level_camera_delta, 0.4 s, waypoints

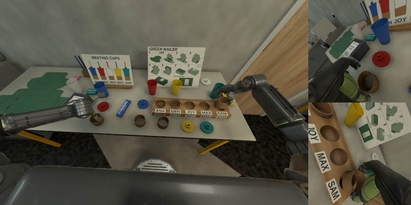R 452 531 405, 31 94 -13, -39 25 89, 63, tips 15 7 124, 24 85 126, 6 85 125, -10 43 56, -22 42 51. L -375 556 303, 0 100 1, 84 1 -55, 86, tips 15 4 124, 24 -97 125, 6 -97 126, -10 -40 66, -21 -39 59. Base. Head 3 54. Camera 632, 0 81 59, 100 0 0

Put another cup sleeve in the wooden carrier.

R501501500500500500485t501515499i499493500m500493499r500500500l501499501 L501501500500500500499t500500500i500500500m500500500r500500500l500500499 B500500500
